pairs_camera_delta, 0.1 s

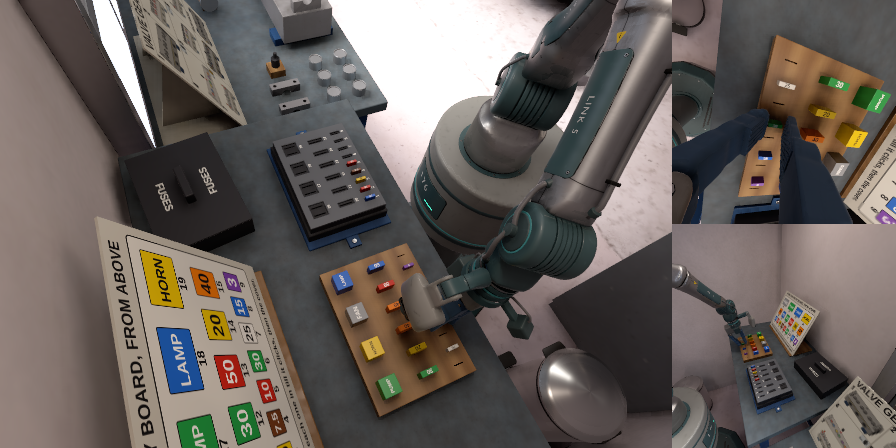R 159 154 640, -31 54 78, -87 17 -46, 21. Camera 1524, 7 -48 -88

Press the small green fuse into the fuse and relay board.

position x=+0 y=+2 z=+5 rotation rx=-0.1 ry=+0.1 rz=+0.0 grip=-1
